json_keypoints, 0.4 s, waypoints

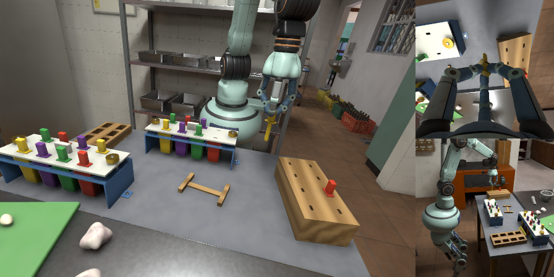R 381 193 214, 1 1 -100, 53 85 2, 9, tips 0 -12 145, 12 6 146, -11 6 146. Base. Camera 947 177 383, -86 -24 -45, -31 95 8
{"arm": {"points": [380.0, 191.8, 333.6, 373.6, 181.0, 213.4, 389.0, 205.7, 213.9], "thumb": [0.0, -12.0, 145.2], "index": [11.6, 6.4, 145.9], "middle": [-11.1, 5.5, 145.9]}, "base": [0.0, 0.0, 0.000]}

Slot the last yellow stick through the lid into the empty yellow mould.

{"arm": {"points": [345.9, 86.1, 348.1, 345.2, 77.6, 228.0, 347.7, 97.4, 228.2], "thumb": [0.0, -2.0, 139.6], "index": [-4.3, -2.0, 136.6], "middle": [4.9, -0.5, 136.9]}, "base": [-0.1, -0.1, 0.000]}
